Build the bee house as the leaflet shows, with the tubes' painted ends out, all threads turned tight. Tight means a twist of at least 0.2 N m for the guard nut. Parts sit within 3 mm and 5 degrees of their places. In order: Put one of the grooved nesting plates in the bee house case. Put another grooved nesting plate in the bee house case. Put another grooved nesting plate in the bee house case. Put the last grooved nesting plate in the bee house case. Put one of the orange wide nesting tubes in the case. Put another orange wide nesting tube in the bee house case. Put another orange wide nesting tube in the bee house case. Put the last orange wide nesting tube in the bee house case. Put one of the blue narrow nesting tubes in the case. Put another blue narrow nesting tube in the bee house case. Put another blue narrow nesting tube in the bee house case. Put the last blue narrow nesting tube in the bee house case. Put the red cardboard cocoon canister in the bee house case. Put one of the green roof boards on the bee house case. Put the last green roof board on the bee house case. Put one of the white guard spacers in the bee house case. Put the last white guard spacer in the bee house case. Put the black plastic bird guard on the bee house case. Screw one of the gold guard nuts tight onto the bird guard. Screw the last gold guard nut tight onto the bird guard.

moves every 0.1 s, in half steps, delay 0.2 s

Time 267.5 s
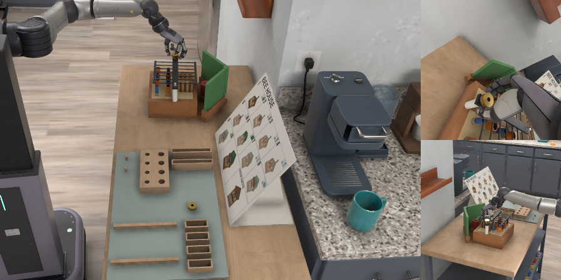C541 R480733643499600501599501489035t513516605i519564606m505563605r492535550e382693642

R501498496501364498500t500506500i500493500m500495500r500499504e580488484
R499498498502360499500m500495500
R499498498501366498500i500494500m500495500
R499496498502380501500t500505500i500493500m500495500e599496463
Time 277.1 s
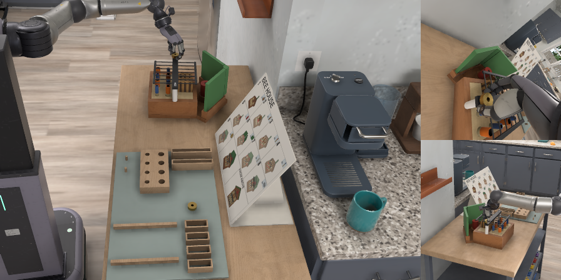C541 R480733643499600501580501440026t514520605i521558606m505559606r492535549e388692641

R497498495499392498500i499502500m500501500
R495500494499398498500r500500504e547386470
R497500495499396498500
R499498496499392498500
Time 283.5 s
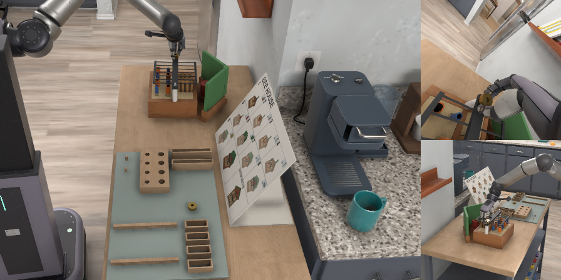C541 R480733643500600500526500597023t514520604i520556606m505555606r491534556e414648616

R497498497500624500500t501516496m500493497r500500497
R497498495500626500500t502517495i498490497m500492497e421512556
R499498496498612499500t503518494m500491496r500500498
R499498496499598498500r500500498e425562569
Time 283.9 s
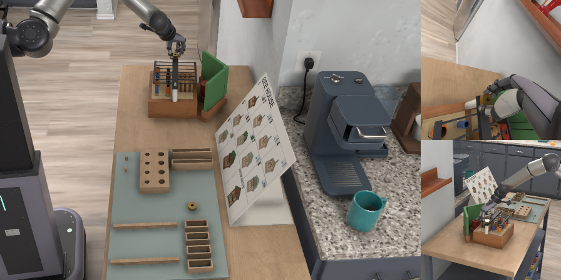C541 R480733643499600500581501559020t512523604i521554606m505556605r491534553e402646624

R499498496501588498500t503517495i498489497r500500498e425600578
R497498495501588498500r500500498
R497498495500590500500
R497498495500596500500r500501498
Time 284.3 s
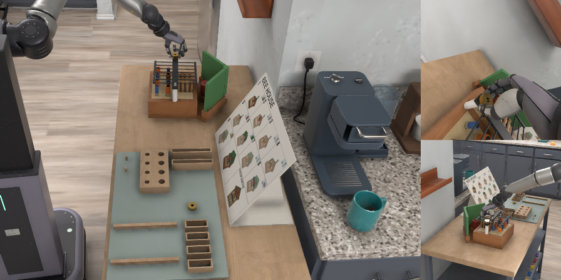C541 R480733643500600500599500513019t513523605i520554606m505555605r492534551e391653633

R497498495500608500500
R497498495501622498500e536612506
R497498495501630498500i498489496r500501498
R497498495501626498500
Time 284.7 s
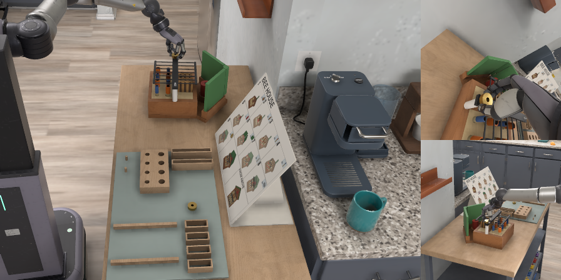C541 R480733643499600500585501448019t513523605i520554606m505555605r491535549e385680642

R497498495501602498500
R495498494498564499500t502513497i499493498m500494498
R495498494500504500500t501504499i500498500m500499500r500500501e514508496
R495498496502450501500t500499500i500501500m500501500e461500513
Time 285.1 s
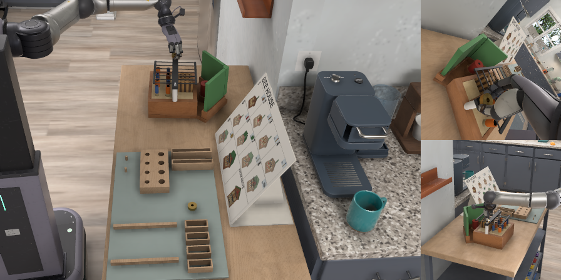C541 R480733643500600500541500409019t513523605i520554606m505555605r491536547e395686639

R497498497502404501500t500498500i500503500m500503500
R496498499502380501500t499498500i500504500m500504500e423464519
R497496497500372500500t499497500i500505500m500505500
R497496497501376498500t499496499i499508499m500506500r500499503e468408497
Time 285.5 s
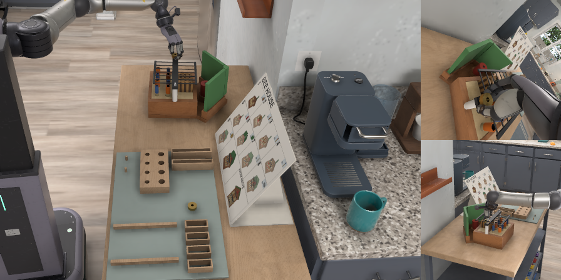C541 R480734643499600500566501425024t514520605i520557606m505557605r491536548e392686640

R497496495501390496500i500505499m500504500r500498505
R497498495499402496500t500498500i500502500m500502500r500498506
R498500493499412498500
R497498495498414499500i500499500r500500503e584380423
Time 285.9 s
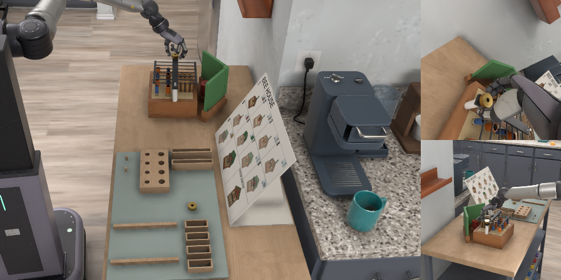C541 R480733643499600501599501487034t513516604i520563605m505563605r492534551e384671640

R497498495498414499500e585414425
R497498497500412500500e574454441
R499500498501406498500
R499498498501392498500
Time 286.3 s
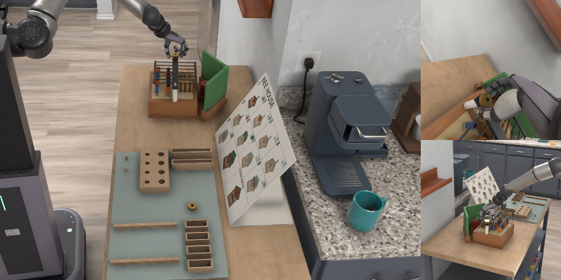C541 R480733643499600500593501537034t513516605i520562605m505563605r491534555e396648628

R499498498501380498500t500506500i500495500m500495500
R499498496500384500500
R498498493500404500500i500495500m500495500e567532470
R497498495500440500500t500505500i500495500m500495500
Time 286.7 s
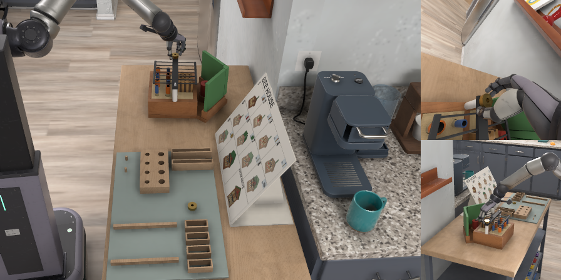C541 R480733643500600500544500590027t513520605i520559605m505560605r491534555e411646618

Rt499500500i500495500m500495500
Ri499500500m500495500
Rt500506498i499498499m500498499
Rt501513497i499496499m500497498r500500498
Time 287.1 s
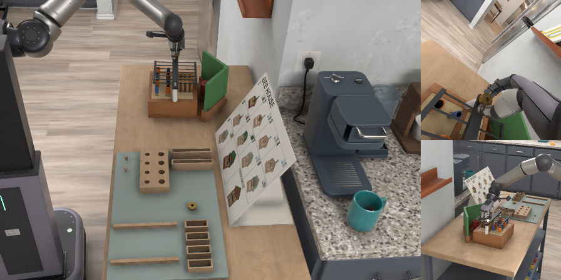C541 R480733643500600500519500598023t513520605i520556606m505556606r491534555e416649616

R497500495500506500500t501515496i500494498m500496497
R497500497500518500500t501513497m500495498r500500497
R498500499500540500500t500512497i499493498m500494498
R498500499500576500500r500500498
R499500498500606500500i499494499r500500498e436490541
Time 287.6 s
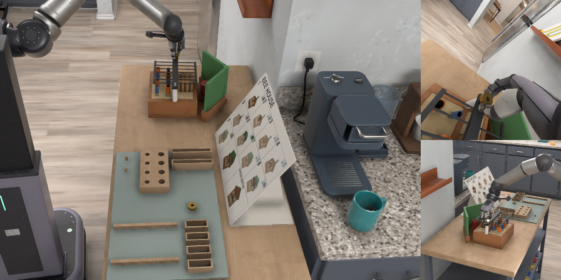C541 R480733643500600500522500597021t513523604i520556605m505556605r491534553e415648616

R499500498500624500500r500500498
R499500498500626500500t502514496m499493498r500500498
R499500498501612498500t502516495i499493498r500500498
R499500496501598498500t503517495m499492497r500501498e421570577
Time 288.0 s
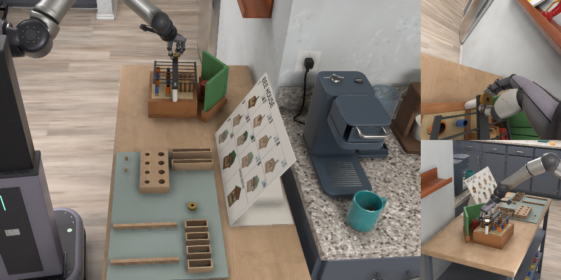C541 R480733643499600500576501565020t512523604i520555605m506556605r492534551e402646624

R499500496501588498500i498492498r500501498
R499500496500590500500t502514496i498494498m500493497
R499500496500592500500t502516495i498493498r500501499
R499500496500600500500t502515496i499493498m500493498r500501499
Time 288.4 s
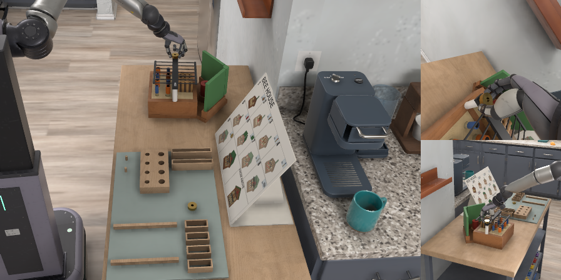C541 R480733643500600500598500518020t513523604i520555605m505556605r491535548e391654633

R497500495500612500500t502516495e504630520
R497500495501624498500t502517495i499492498r500501499
R497500495499630498500m500492497
R497498495499622498500
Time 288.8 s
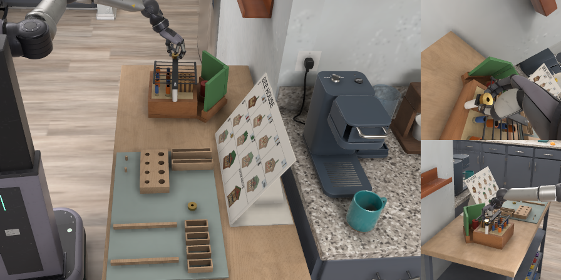C541 R480733643499600500592501461020t513523604i520555605m505556605r491536547e384677641

R498498493500596500500
Rt501510498i499495499m500495499
R497498495502494501500t500502500i500499500m500499500
R497500497502440501500t500499500i500502500m500502500
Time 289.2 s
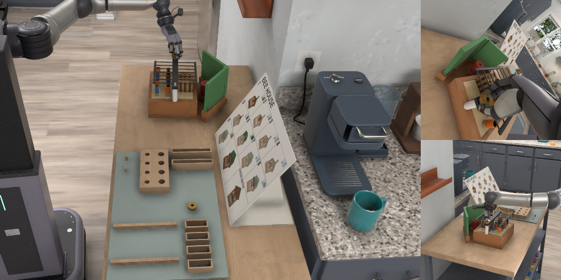C541 R480734643500600499544499410020t513523604i520555605m505555605r491536547e396686639

R497500497504396501500t500499500i500504500m500504500e422484523
R497500497502376501500t499498499i500504500m500505500
R497496497500374500500t499496499i500506500m500506500r500499501e448436507
R497496497501380498500m500504500r500499504
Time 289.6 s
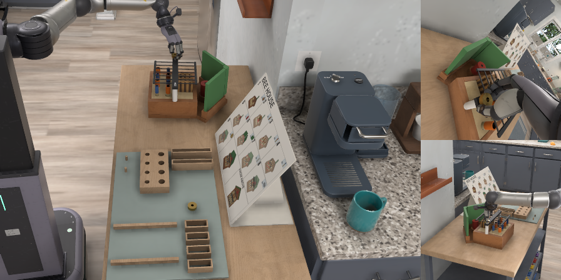C541 R480734643500600500562500421024t514520605i520557605m505557605r491536547e391685641

R497496495501392498500i500503500e514380475
R499498496501404498500r500499504
R500498494499412498500r500499505
R499498498499414498500
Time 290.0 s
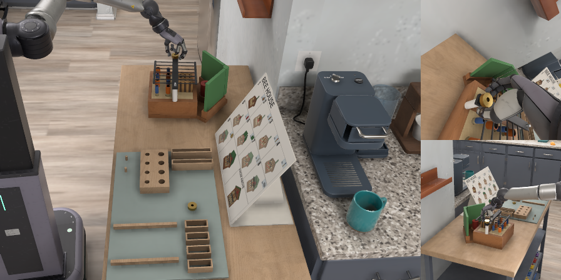C541 R480733643499600501599501483033t513517604i520562605m505562605r491535550e384669640

R497498497498414499500r500499504e608394390
R497500497500412500500
R497500497500404500500t500504500i500495500m500495500
R497500497501388498500
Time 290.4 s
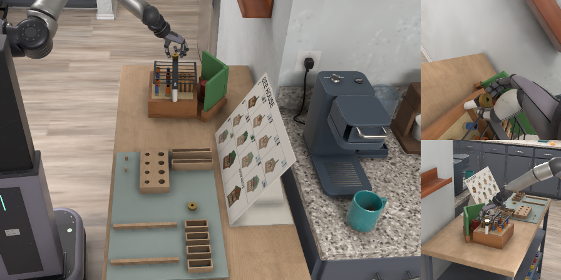C541 R480733643500600500592500540033t513516604i520563605m505562605r492534555e402643621

R497498497501380498500i500495500m500495500
R497498495500386500500t500503501i500495500m500495500
R498498493500418500500i500495500m500495500
R497500495500470500500t499500500i500495500m500495500e521520498
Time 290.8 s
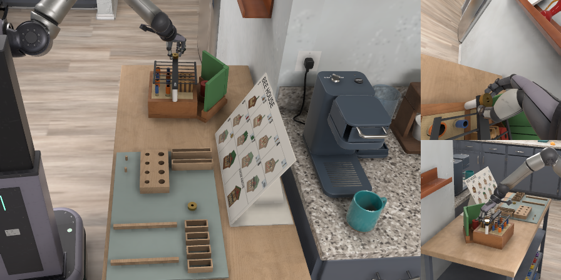C541 R480734643500600500556500583025t513520604i520558605m505558605r492534556e413641612

R497500497500526500500t500503499i499498499m500499499
R497498497500578500500t500510497i499495498m500497498r500500498
R497498497500608500500t501517495i498493497m500494497
R497498495500618500500t502515496i499494498r500500497e432492555
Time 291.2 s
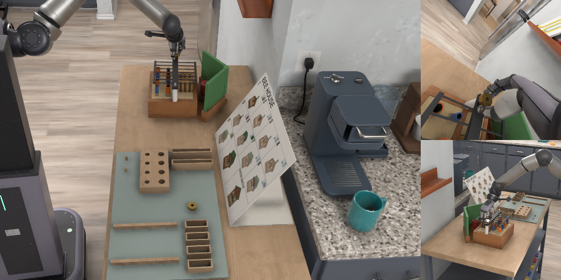C541 R480734643500600500535500594022t513520604i520555605m505555605r492534556e415643610

R497498495500614500500t502515496i499493498m500492497
R497498495501602498500t502515496i499492498r500500498e416542592
R497498495501590498500r500500498
R497498495501584498500t501510498i499495499m499494498r500500498
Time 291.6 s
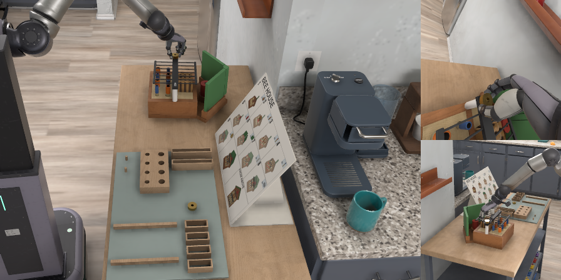C541 R480734643499600500582501557020t513522604i520555605m505555605r492534553e406641617

R497498495500584500500r500500498
R497498495500590500500r500500498
R497498495500596500500r500501498
R497500495500608500500
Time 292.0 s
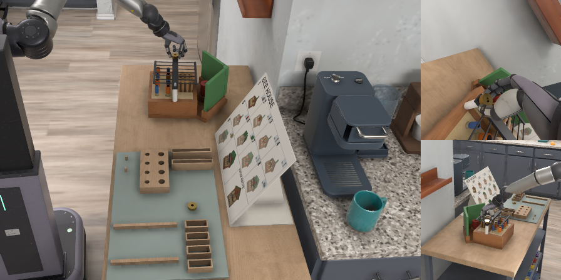C541 R480734643500600500600500508020t513522604i520555605m505555605r492534551e390655634

R497500495500620500500t501511497i499494498r500501498e528620510
R497498495501630498500t501513496i499493498m500493497
R497498495499628498500t501515496i499492498m500492497r500501499
R495498494499604498500r500501499
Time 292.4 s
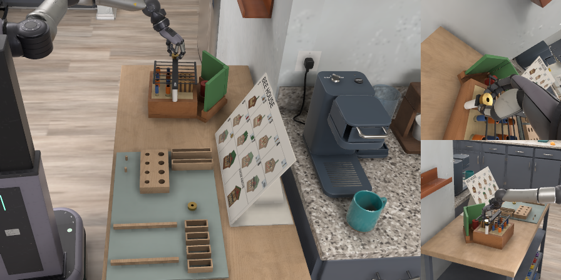C541 R480734643499600500586501450020t513522604i520555605m505555605r492535548e385679641

R495498494500568500500t501511497i499494498m500494498
R495498494502510501500t501504499i499499499m500498499
R495498496502456501500t500499500i500501500m500501500r500499501
R495498496502408501500t500499500i500503500m500503500e427488522
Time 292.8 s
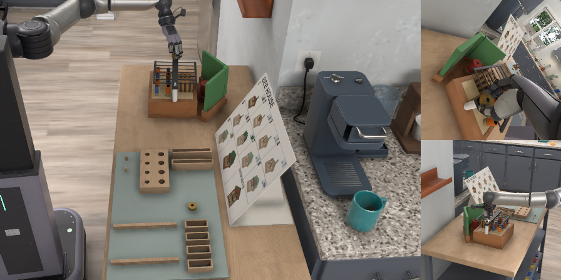C541 R480734643500600499537499407020t513522604i521554605m505555605r492536547e398686638

R496498499502382501500t500498500i500504500m500504500
R497498497500374500500t499496500i500504500m500505500e441442509
R499498498501376498500i500506500m500505500r500499503
R497496495499388496500r500499505e504384478
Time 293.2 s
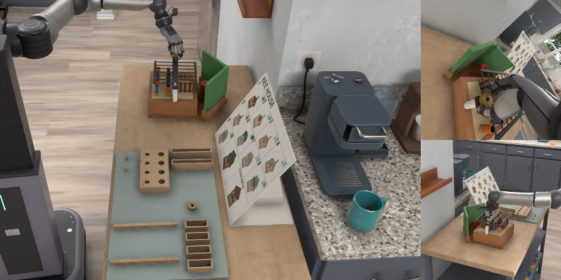C541 R480734643499600500572501430025t513520604i521557605m505558605r492535548e388683641

R497496495501400496500i499503500
R498496493501410498500r500500504
R499498496500414500500r500500503e601364401
R499498496498416499500
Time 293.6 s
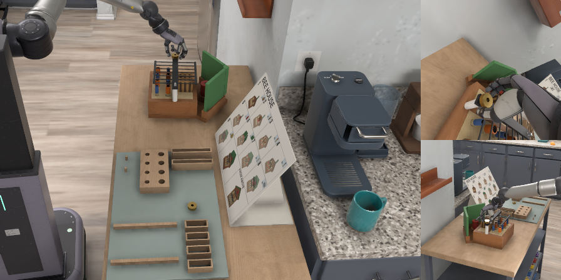C541 R480733643500600501600500492033t513517604i520563605m505562605r492534552e386663638

R497500497498416499500e605428387
R497500497499412498500r500500501e589462405
R497500497501396498500
R497498497501380498500t500504500i500496500m500497500
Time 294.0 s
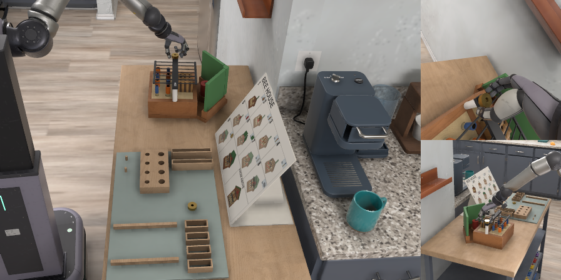C541 R480733643499600500588501547034t513516604i520563605m505562605r492534555e407640615

R497498497500382500500t500505500m500496500
R497500495500398500500t500505500i500496500m500496500
R498500493500434500500t500504500i500496500m500496500
Rt500499500i500496500m500496500
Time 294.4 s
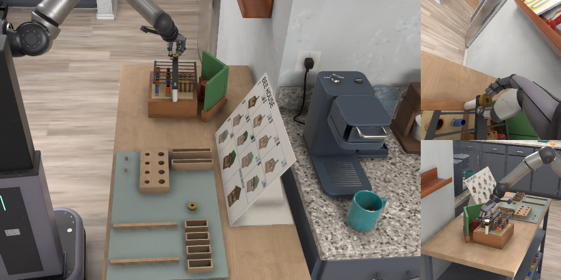C541 R480733643500600500547500588029t513519604i520560605m505560605r492534556e416641608

Ri500496500m500496500
Rt499500500i501500500m501500500
R497498497500500500500t500508498i500498499m500498499r500500499
Rt501514497i499495499m500495498r500500497e500510513
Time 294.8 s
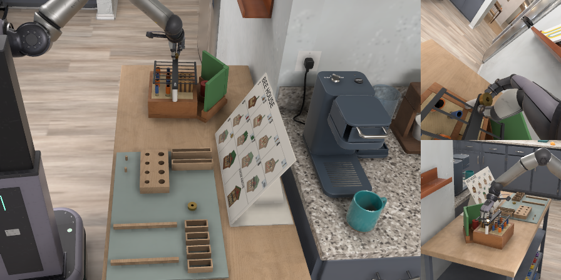C541 R480734643500600500519500598024t513520605i520557605m505557605r492534556e420644605

Rt502518495i499492498m500492497e493518531
Rt501516496e483526549
Ri499491498m500491497r500500498e478536560
Rr500500498e477544564
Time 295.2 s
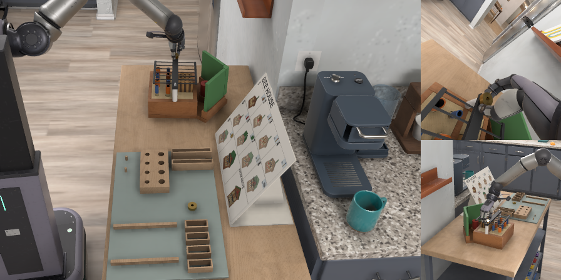C541 R480734643500600500519500598021t513523604i520557605m505557605r492534553e420644607

Rr500500498e477550564
Rt501516495r500500498e478554560
Re479560556
Rr500501498e481564551
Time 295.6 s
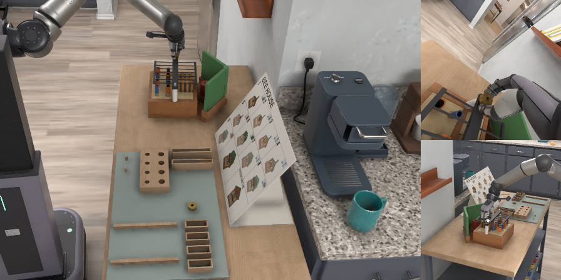C541 R480734643500600500519500598020t513523604i520556605m505556605r492534551e415650617

Re484568545
hold
Rr500501498e497532516
hold
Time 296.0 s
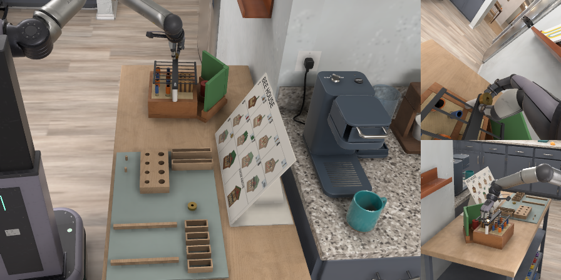C541 R480734643500600500519500598020t513523604i520556605m505556605r492534549e410660627

hold
hold
R496500499500516500500
R496500499500536500500
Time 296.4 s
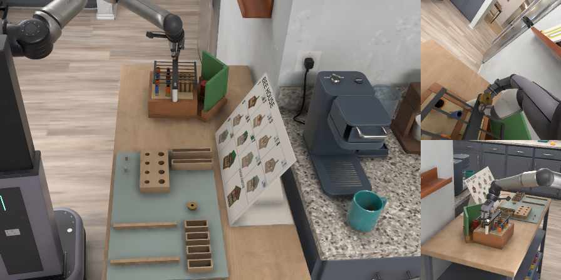C541 R480734643500600500519500598020t512523604i520556605m505556605r492535547e409663629

R496500499500570500500
R498500499500600500500e431500534
R498500499500622500500t502511497i499496498m499495498r500501500
R499500498500628500500t503513497m499494498
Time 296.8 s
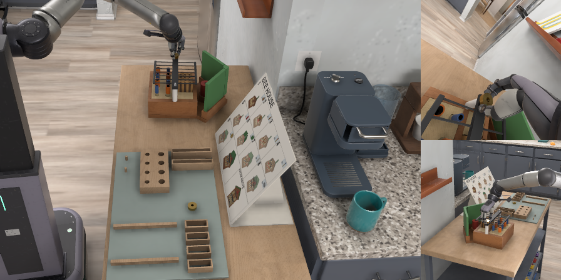C541 R480734643500600500544500590020t511523604i520555605m506556605r492535547e402661632

R497500497501618498500t503515496i499495499m500493498
R499500496499606498500t504517495i499493498m500492497e448516520
R499500498499598498500t503516495
R499500498500596500500
